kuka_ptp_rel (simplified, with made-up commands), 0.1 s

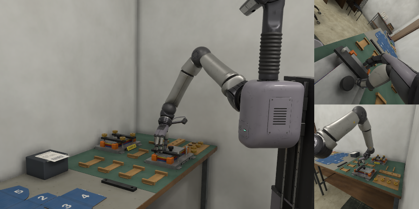R joints 149 43 -34 105 35 -45 -138, 358 -349 911, -1 5 -100, 52 86 4, 40, tips 13 13 104, 20 66 105, 5 65 105, -8 34 55. Torso joints 809. Base. Camera 487 902 1307, -8 -99 -15, -100 8 2

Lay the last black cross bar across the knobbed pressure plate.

PTP_REL {A1 -0.04, A2 -2.01, A3 1.32, A4 0.80, A5 1.26, A6 0.23, A7 1.07}
GRIP(40.6)
